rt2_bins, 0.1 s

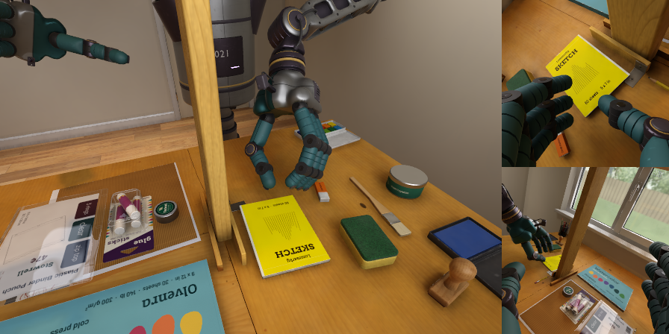R 529 -444 319, 85 53 -7, 52 -78 35, 202, tips 0 -119 232, 37 116 235, 0 116 235, -37 116 235. L 805 -64 66, 61 -30 -74, -69 -65 -32, 42, tips 0 37 232, 37 -34 235, 0 -34 234, -37 -34 234. Camera 1204 -286 413, -77 28 -58, 36 93 -2

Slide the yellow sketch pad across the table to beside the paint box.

0 128 128 128 128 128 128 0 128 128 128 128 128 128 128 128 128 128 128 128 128 127 125 128 128 128 201 128 128 128 128 128 128 128 128 128 128 128 128
